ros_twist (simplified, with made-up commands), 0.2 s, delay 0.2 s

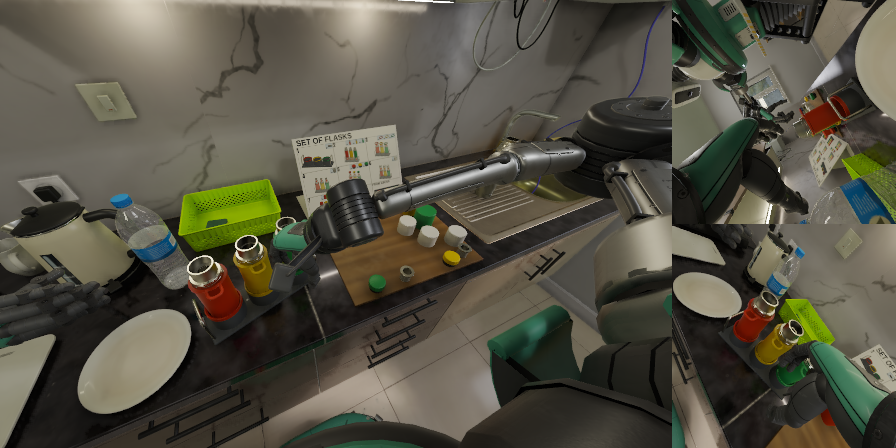R 358 -68 195, 3 -1 -100, 86 51 2, 59, tips 15 10 124, 23 84 125, 6 84 125, -10 40 66, -22 39 59. L 440 273 230, 69 -70 -20, 71 70 -1, 96, tips 15 12 123, 22 -105 124, 4 -106 125, -13 -107 121, -28 -105 102. Base. Head -23 40. Camera 94 -33 552, 68 -30 -67, -39 -92 1

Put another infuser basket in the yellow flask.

right_twist: {linear: {x: -0.029, y: -0.163, z: -0.069}, angular: {x: -0.01, y: 0.04, z: 0.71}}
right_gripper: {position: 0.059}
right_thumb: {thumb_x: 0.000, thumb_y: 0.000, thumb_z: 0.000}
right_index: {index_x: 0.000, index_y: 0.000, index_z: 0.000}
right_middle: {middle_x: 0.000, middle_y: 0.000, middle_z: 0.000}
right_ring: {ring_x: 0.000, ring_y: 0.000, ring_z: 0.000}
right_little: {little_x: 0.000, little_y: 0.000, little_z: 0.000}
left_twist: {linear: {x: 0.000, y: 0.000, z: 0.000}, angular: {x: 0.00, y: 0.00, z: 0.00}}
left_gripper: {position: 0.096}
left_thumb: {thumb_x: 0.000, thumb_y: 0.000, thumb_z: 0.000}
left_index: {index_x: 0.000, index_y: 0.000, index_z: 0.000}
left_middle: {middle_x: 0.000, middle_y: 0.000, middle_z: 0.000}
left_ring: {ring_x: 0.000, ring_y: 0.000, ring_z: 0.000}
left_little: {little_x: 0.000, little_y: 0.000, little_z: 0.000}
cmd_vel: {linear: {x: 0.000, y: 0.000}, angular: {z: 0.00}}
head: {pan: 0.00, tilt: 0.00}
